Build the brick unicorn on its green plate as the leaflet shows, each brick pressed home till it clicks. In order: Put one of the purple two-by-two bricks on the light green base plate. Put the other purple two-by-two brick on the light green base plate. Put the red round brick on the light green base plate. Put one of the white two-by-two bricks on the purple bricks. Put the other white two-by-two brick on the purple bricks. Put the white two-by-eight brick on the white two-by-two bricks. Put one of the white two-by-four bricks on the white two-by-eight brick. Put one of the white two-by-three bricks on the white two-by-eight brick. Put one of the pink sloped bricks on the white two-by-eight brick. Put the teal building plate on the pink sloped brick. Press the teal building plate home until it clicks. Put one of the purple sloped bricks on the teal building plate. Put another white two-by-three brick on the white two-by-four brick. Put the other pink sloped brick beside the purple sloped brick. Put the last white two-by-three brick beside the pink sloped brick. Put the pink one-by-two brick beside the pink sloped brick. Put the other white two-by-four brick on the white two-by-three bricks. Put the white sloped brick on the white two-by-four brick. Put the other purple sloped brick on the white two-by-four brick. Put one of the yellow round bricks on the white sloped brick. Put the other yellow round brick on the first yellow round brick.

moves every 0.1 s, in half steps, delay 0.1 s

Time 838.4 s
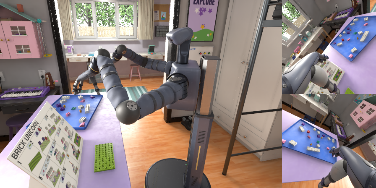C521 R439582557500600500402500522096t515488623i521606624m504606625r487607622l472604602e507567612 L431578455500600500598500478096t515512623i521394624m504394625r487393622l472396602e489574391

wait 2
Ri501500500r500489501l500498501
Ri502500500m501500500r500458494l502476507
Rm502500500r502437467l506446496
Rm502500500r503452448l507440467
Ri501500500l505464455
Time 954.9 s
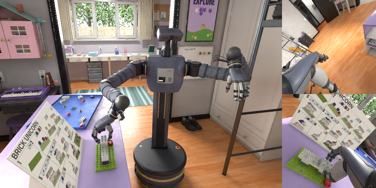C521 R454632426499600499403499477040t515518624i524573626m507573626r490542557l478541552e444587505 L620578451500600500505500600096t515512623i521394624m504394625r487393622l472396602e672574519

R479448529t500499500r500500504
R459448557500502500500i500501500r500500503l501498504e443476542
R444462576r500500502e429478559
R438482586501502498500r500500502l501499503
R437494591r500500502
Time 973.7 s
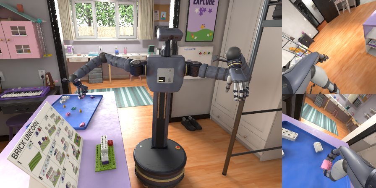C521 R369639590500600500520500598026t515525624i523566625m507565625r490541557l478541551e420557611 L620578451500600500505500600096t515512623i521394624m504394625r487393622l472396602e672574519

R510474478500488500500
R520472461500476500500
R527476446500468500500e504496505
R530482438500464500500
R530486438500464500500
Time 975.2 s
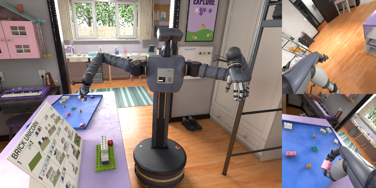C521 R390627547500600501436500577026t515525624i523566625m507565625r490542556l478542551e417556603 L620578451500600500505500600096t515512623i521394624m504394625r487393622l472396602e672574519

R531490437500462500500
R531490437500464500500
R531490437498464499500
R532490435498464499500
R534490432500462500500
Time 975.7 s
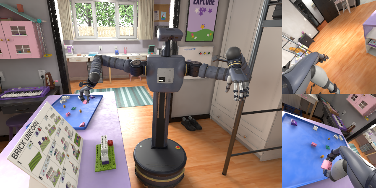C521 R399624529500600501413500549026t515525624i523566625m507565625r490542556l478542551e413559595 L620578451500600500505500600096t515512623i521394624m504394625r487393622l472396602e672574519

R535490427500462500500
R539490420498464499500
R542490415498464499500
R543490411500464500500
R545492408500466500500
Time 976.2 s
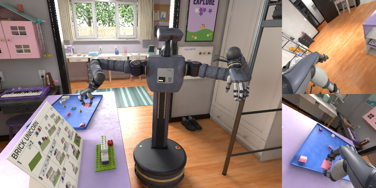C521 R409621508500600501401500515026t515525624i523566625m507565625r490542556l478542551e410565580 L620578451500600500505500600096t515512623i521394624m504394625r487393622l472396602e672574519

R547494404500472500500
R547494404500476500500
R550494404498478499500
R549496405497482501500
R547498404499488502500e528524404
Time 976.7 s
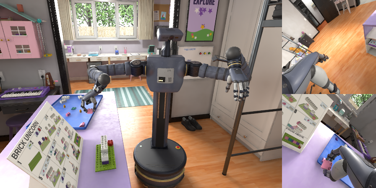C521 R422619481501600501401501488026t515525624i523566625m507565625r490542556l478542551e411576556 L619578451500600500505500600096t515512623i521394624m504394625r487393622l472396602e672574519

R547498404500492500500
R548498403498494499500
R547500404497496501500
R548500407
R549500405499498502500
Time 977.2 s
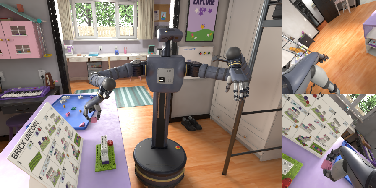C521 R435619454500600501402501480026t515525624i523566625m507565625r490542556l478542551e421582529 L620578451500600500505500600096t515512623i521394624m504394625r487393622l472396602e672574519

R547500404500496500500e566492419
R547500404
R547500404497496501500
R547502404
R546504406497498501500
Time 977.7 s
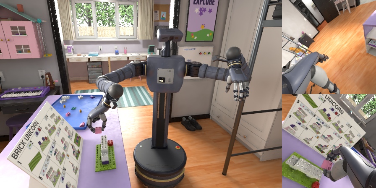C521 R447619430501600502402501478026t515525624i523566625m507565625r490542556l478542551e441581506 L620578451500600500505500600096t515512623i521394624m504394625r487393622l472396602e672574519

R544510409497498501500
R536530426
R527546443497498501500
R512546470
R501536491
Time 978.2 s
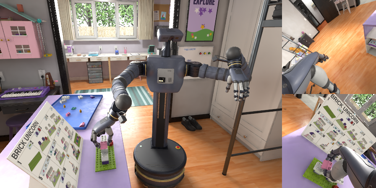C521 R459625405501600502403501476026t515525624i523566625m507565625r490542556l478542551e471578491 L620578451500600500505500600096t515512623i521394624m504394625r487393622l472396602e672574519

R494526498
R496516500500500500500
R500508500
R503504499t504526492i499488497r500501500
hold
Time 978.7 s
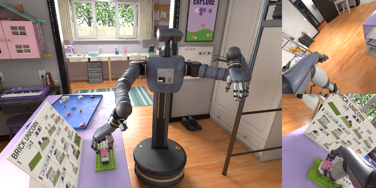C521 R459631404500600501403501475026t515525624i523566625m507565625r490542556l478542551e474580491 L619578451500600500505500600096t515512623i521394624m504394625r487393622l472396602e672574519

hold
R498502503498500499500
R500506504
R500506504
R500504504
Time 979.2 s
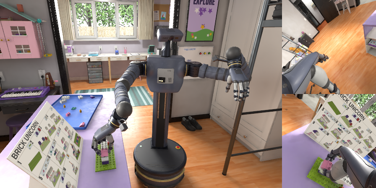C521 R459631404500600500403501475026t516525624i524566626m507565625r490543556l478542551e473581491 L620578451500600500505500600096t515512623i521394624m504394625r487393622l472396602e672574519

R500504504
R500504504t501525492
R496502502
R496502500
R499502497
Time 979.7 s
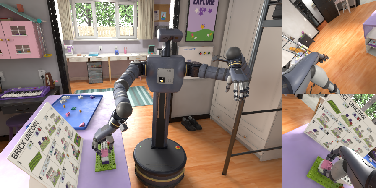C521 R459632405501600500403501475026t516525624i524566626m507565625r490543556l478542551e471583492 L620578451500600500505500600096t515512623i521394624m504394625r487393622l472396602e672574519

R504502498
R504502500
hold
R500504500
R498506499
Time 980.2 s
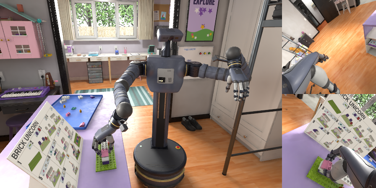C521 R459633405501600500403501475026t515525624i524566626m507565625r490543556l478542551e471582492 L620578451500600500505500600096t515512623i521394624m504394625r487393622l472396602e672574519

R498510499
R498518499
R498522499
R498522499
hold
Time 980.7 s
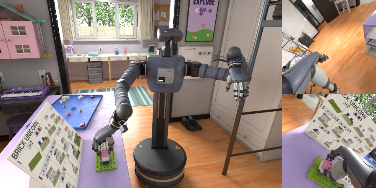C521 R459634405501600500403501475026t515525624i524566626m507565625r490543556l478542551e472583491 L620578451500600500505500600096t515512623i521394624m504394625r487393622l472396602e672574519

hold
R498510499
R498502499t504526492i499488496m499488496
R498500499
hold
hold
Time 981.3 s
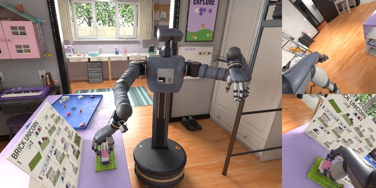C521 R459633405501600500403501475026t516524624i524565625m506565626r490543556l478542551e472583491 L620578451500600500505500600096t515512623i521394624m504394625r487393622l472396602e672574519

Rt502520495i499491498m499491497
R500500500t501507499i499497499m500497499
Rt500499500i500501500m500501500
R500500500t500498500i500502500m500502500
R500496500t500497500i500503500m500503500
R500492500t500496500i500504500m500504500
R500482500t500490500i500511500m500512500r500498503l500499504
R499472502t500493500r500498506l500499503
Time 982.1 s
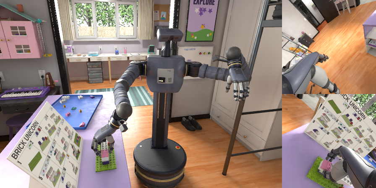C521 R459633405501600501403501475034t515520624i524569625m506569626r490543556l478542551e472582491 L620578451500600500505500600096t515512623i521394624m504394625r487393622l472396602e672574519

R499464502t500497500r500500505l501498505e493480500
R500466500i499502500r500500503l500500503e496474500
R500480500r500500502l500500503e497484501
R499494502r500500502e498496499
Rr500500502l501500502e500502500
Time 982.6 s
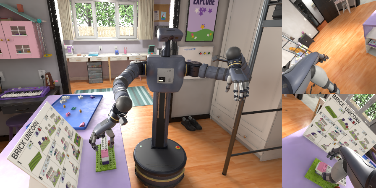C521 R459625405501600500403501475050t515514625i524579626m506580626r490541563l478540557e470578491 L620578451500600500505500600096t515512623i521394624m504394625r487393622l472396602e672574519

R500500500r500500502
hold
Rr500499501l500499501
Rr500499501
Rt500499500i500502500m500499499
Rt500494501i499508501m499488494
Rt500485501i496517501m499473480
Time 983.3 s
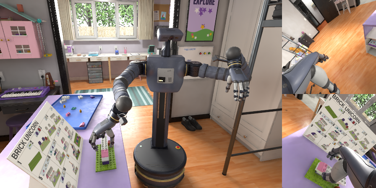C521 R459625405501600500403501475050t515514625i523579626m506579626r490540566l478539559e470578491 L620578451500600500505500600096t515512623i521394624m504394625r487393622l472396602e672574519

Rt500479499i494518499m500469462
Rt500481497i494517497m500480459
Ri496510497m501492473
Rt500495499m501499490
Ri499500500m500499496
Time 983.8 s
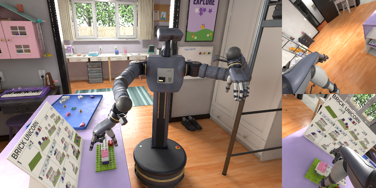C521 R459625405501600501403501475070t515490623i516605624m506544578r490540566l478539559e470578491 L620578451500600500505500600096t515512623i521394624m504394625r487393622l472396602e672574519

Rm500500498
hold
hold
R500478500t500508501i500491501
R498458503t500511501i500489501
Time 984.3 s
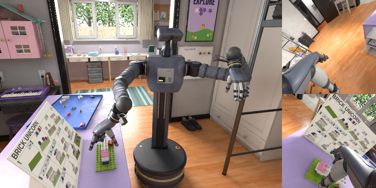C521 R459625405501600500403501475072t515488623i515605624m506544574r490540566l478539559e470578491 L620578451500600500505500600096t515512623i521394624m504394625r487393622l472396602e672574519

R486454522500492500500t500513501i500488500
R470460543500484500500t500511497i500487490
R457472560500478500500t500511490i500486484
R447490575501470498500t501512483i501490485e374512571
R442502587501466498500t500509486i500497492
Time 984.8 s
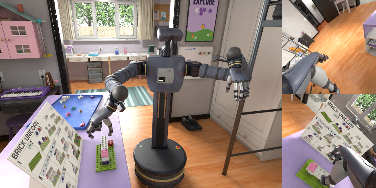C521 R454614413500600500406500465040t515508621i516581615m506544574r490540566l478539559e452577498 L620578451500600500505500600096t515512623i521394624m504394625r487393622l472396602e672574519

R441508593501466498500i500499497
R442510591501466498500t499501500i500498499
R442512591501464498500t500501499i500499500
R442510591500464500500
R440510590500466500500e436480618
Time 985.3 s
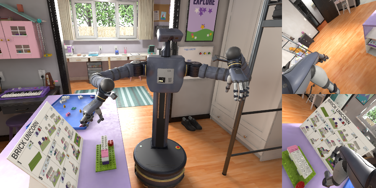C521 R438616437500600500423500437029t515516608i516577607m506544574r490540566l478539559e423581526 L619578451500600500505500600096t515512623i521394624m504394625r487393622l472396602e672574519

R441510588501468498500
R443512589501468498500
R443512589501468498500
R441510588500470500500
R441512588500474500500
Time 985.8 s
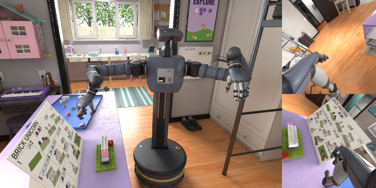C521 R422619462500600500447500415028t516517606i516577607m506544574r490540566l478539559e410574561 L620578451500600500505500600096t515512623i521394624m504394625r487393622l472396602e672574519

R442514587501476498500
R442512587501476498500
R442512587500478500500
R443514589500480500500
R441514588500482500500e525472573
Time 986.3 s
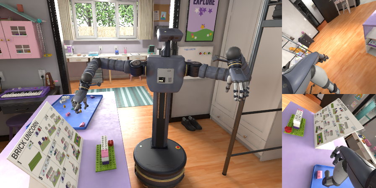C521 R406623487500600500468500405028t516517606i516577607m506544574r490540566l478539559e412562590 L620578451500600500505500600096t515512623i521394624m504394625r487393622l472396602e672574519

R441516588500484500500e525486566
R442516587500486500500e525494561
R442516587501486498500e524504556
R442516587501488498500e521520549
R444516588500488500500
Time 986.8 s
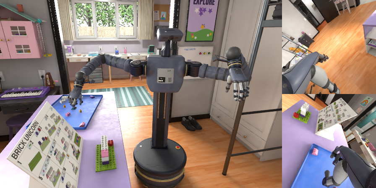C521 R390627512500600500482500402028t516517606i516577607m506544574r490540566l478539559e419558608 L620578451500600500505500600096t515512623i521394624m504394625r487393622l472396602e672574519

R444516588502488501500
R442516587502488501500
R442518587500488500500
R442520587500488500500
R444526588502488501500
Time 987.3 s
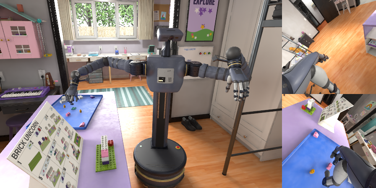C521 R374632536500600499493499400028t516517606i516577607m506544574r490540566l478539559e424566618 L620578451500600500505500600096t515512623i521394624m504394625r487393622l472396602e672574519

R452532576502490501500
R462540556502492501500
R476542534
R490534515
R498522503
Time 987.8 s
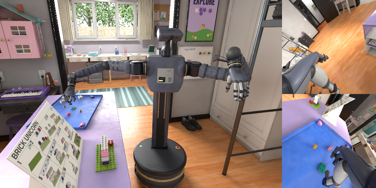C521 R363641554500600500501500400028t516517606i516577607m506544574r490540566l478539559e424575618 L619578451500600500505500600096t515512623i521394624m504394625r487393622l472396602e672574519

R500512500
R501508498
hold
R500500500
hold
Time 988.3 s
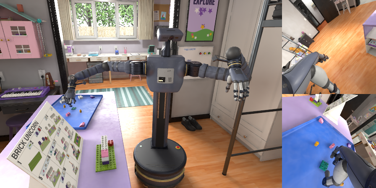C521 R362645554500600500501500400028t516517606i516577607m506544574r490540566l478539559e424577617 L620578451500600500505500600096t515512623i521394624m504394625r487393622l472396602e672574519

hold
R500514500
R500526500
R500530500
R500528500
R500520500
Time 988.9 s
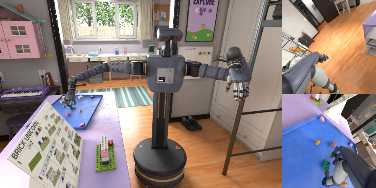C521 R362650555500600500501500400028t516517606i516577607m506544574r490540566l478539559e423579617 L619578451500600500505500600096t515512623i521394624m504394625r487393622l472396602e672574519

R500514500
R500510500
R500506500
R500502500
R500502500
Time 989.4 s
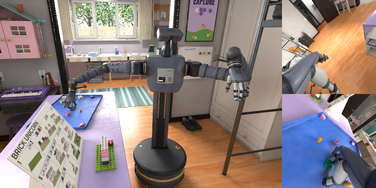C521 R362654554500600500501500400028t516517606i516577607m506544574r490540566l478539559e423581616 L620578451500600500505500600096t515512623i521394624m504394625r487393622l472396602e672574519

hold
hold
Rt501505500i501495501
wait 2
Rt500502500i500495500
Ri500495500
Rt500499500i500495500
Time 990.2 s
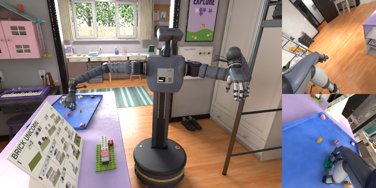C521 R362654554500600500501500400020t517522606i517571608m506544574r490540566l478539559e423581616 L620578451500600500505500600096t515512623i521394624m504394625r487393622l472396602e672574519

Rt500496500i501495500
hold
Ri501495501
Ri500496501
Rt500501500i499500500
